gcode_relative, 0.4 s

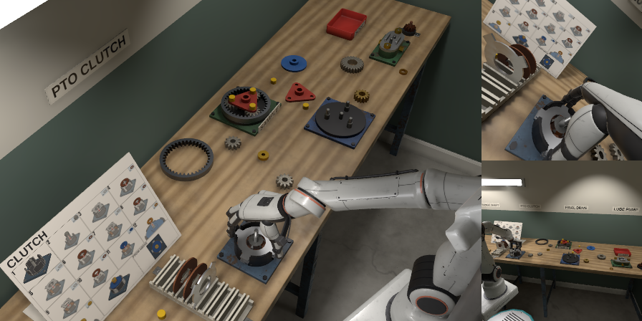R 473 227 47, 0 1 -100, 94 33 1, 126, tips 21 -9 177, 34 138 178, 9 139 178, -15 60 80, -31 60 72. Base. Camera -159 778 1275, 53 -42 -73, -62 -78 0

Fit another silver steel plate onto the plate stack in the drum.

G91 G1 X-0.2 Y0.1 Z-1.0 A0.0 B0.0 C0.0 S110.8
M100 (thumb) 0.0 -6.6 -1.3
M100 (index) 1.1 2.7 -1.0
M100 (middle) 0.1 3.0 -0.1
